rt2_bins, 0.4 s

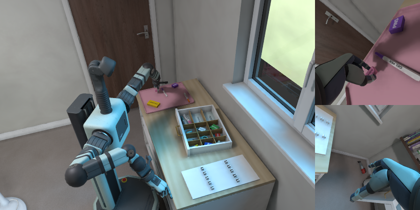R 440 -330 992, 1 0 -100, 97 -25 1, 61, tips 13 -11 103, 12 90 104, 5 37 62, -8 34 55. L 112 796 787, -1 0 -100, 38 -93 0, 7, tips 13 -25 104, 13 -53 106, 5 -37 57, -8 -34 52. Base. Camera 680 -967 2025, -25 76 -60, 96 25 -9

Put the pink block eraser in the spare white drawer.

0 128 128 128 128 128 128 62 128 128 128 128 128 128 128 128 128 128 128 128 157 109 179 131 128 113 255 128 128 128 128 128 128 128 128 127 128 128 126 128 128 128
